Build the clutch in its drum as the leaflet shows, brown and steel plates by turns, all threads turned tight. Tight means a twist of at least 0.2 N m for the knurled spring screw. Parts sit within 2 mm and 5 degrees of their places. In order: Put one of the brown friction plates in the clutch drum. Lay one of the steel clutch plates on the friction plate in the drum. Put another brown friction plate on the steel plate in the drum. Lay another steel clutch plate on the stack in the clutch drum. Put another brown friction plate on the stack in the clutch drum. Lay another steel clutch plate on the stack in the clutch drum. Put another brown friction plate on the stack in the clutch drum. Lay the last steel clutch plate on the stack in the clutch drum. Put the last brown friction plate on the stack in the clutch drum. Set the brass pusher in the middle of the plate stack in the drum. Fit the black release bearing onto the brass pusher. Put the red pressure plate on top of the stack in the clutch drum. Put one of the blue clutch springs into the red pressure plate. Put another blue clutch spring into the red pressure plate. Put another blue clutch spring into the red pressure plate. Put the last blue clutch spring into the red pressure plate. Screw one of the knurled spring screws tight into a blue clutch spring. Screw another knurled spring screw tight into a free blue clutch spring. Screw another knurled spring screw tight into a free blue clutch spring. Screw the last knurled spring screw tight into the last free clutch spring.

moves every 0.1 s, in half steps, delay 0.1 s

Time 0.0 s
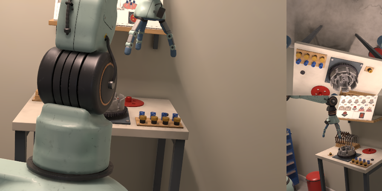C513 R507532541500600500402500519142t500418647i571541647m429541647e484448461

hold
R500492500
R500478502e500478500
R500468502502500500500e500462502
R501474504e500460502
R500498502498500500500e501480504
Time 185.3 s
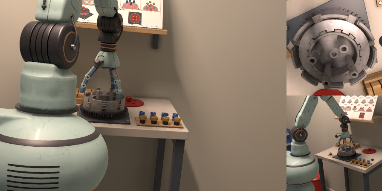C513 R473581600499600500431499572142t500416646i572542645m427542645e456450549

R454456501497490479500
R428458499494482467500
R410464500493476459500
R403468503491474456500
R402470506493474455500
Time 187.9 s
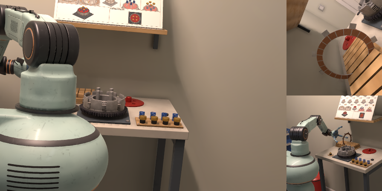C513 R413575643599503511497600500142t500406640i581547640m418547640e392523579

R510510502
R519518505499500503500
R534528507500500504500
R542532510500500504500
R543530507500500504500
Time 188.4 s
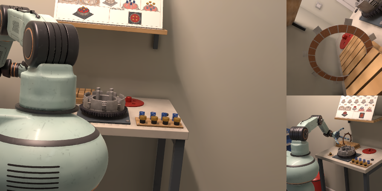C513 R418580645599506511494600500142t500406640i581547640m418547640e394523580

R540524506
R537514505499500503500
R528508503
R519504503
R510504502
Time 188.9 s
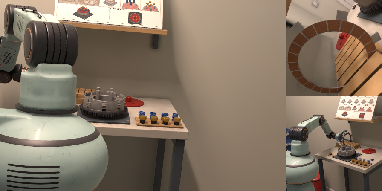C513 R428584646599508511492600499142t500406640i581547640m418547640e399523583

hold
R502500499
Rt500507504i495497504m506497504
R500500500
Ri495497504
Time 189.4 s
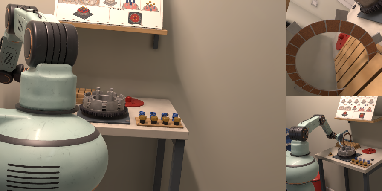C513 R429585646599508511492600499142t500410642i579546641m421546641e399522583

Rt500503502i496498503m504498503
hold
Rt500501500i494497503m504498502
Rt500507502i487492505m511493504
Rt500501500i495497502m504497502
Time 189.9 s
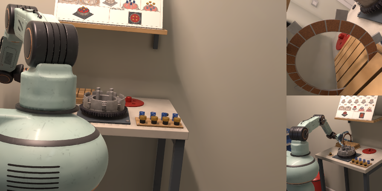C513 R428585646599508511492600499142t500414644i574543645m426543645e399522583

Rt500507503i490494504m510494504
Rt500511504i486492504m515491505
Rt500502501i503502498m498501499
Rt500502501i498497500m500500499
Rt500509503i489491503m507495502
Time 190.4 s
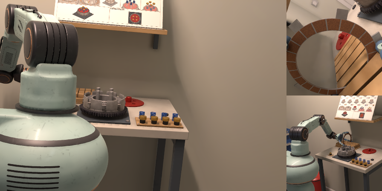C513 R428584646599508511492600499137t500420647i565539648m437537649e399522583

Rt500516504i479485504m519488503
Rt500517504i480485504
Rt500520504i478483502m519488501
Rm518489501
Rt500519504i479482502
hold
R500498500
R500492500
R499482498
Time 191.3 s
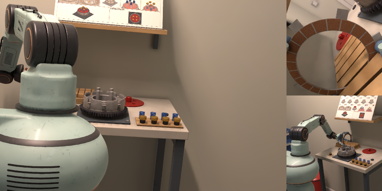C513 R429584646599508511492600499132t500421647i562537648m440535648e399522583

R498464496t501518504i480480503m517488502
R500454491
R503452472
R506458454
R510466439501500506500
